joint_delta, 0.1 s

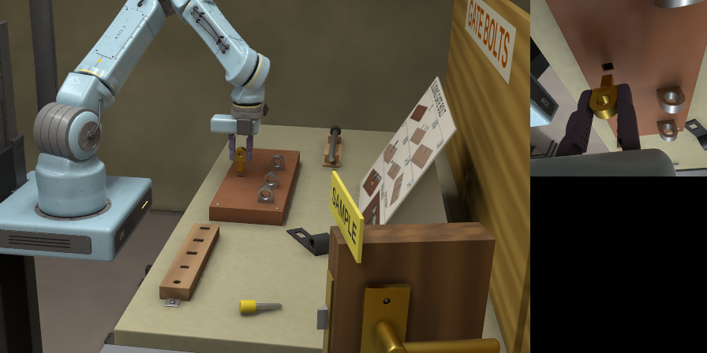R joints -68 46 -81 125 35 71 26, 438 79 84, 0 0 -100, 100 -1 0, 25. Torso joints 477. Camera 669 -1487 610, -11 93 -34, 99 13 2

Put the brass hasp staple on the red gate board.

R496503503499505500504475
